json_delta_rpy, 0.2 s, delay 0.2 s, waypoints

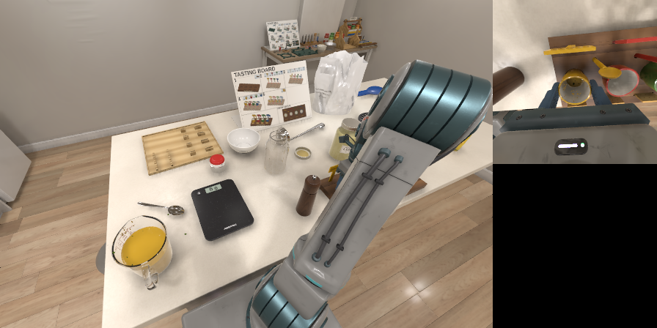R 294 -402 71, -1 0 -100, -1 -100 0, 58. Base. Head -24 44. Camera -1 117 642, 66 -29 -69, -41 -91 0

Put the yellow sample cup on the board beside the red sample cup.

{"arm": {"position": {"x": -0.8, "y": 0.0, "z": -8.7}, "rotation": {"roll": 0.5, "pitch": -0.8, "yaw": 0.0}, "grip": 0.43}, "base": {"forward": 0.0, "left": -0.3, "turn_left": 0.0}, "head": {"pan": 0.5, "tilt": -0.4}}
